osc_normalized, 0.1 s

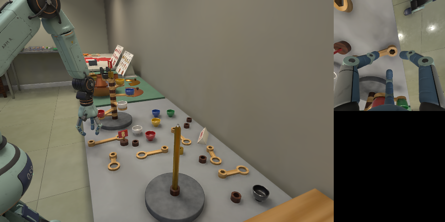R 319 240 88, 0 1 -100, -70 71 0, 53, tips 0 -34 147, 30 18 147, -30 17 146. Base. Camera 291 -719 595, 39 83 -40, 91 -42 2

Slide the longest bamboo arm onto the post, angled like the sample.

[-0.001, 0.011, -0.034, -0.009, -0.003, 0.005, 0.25, 0.000, 0.000, 0.000, 0.000, 0.000, 0.000, 0.000, 0.000, 0.000, 0.000, 0.000, 0.000]
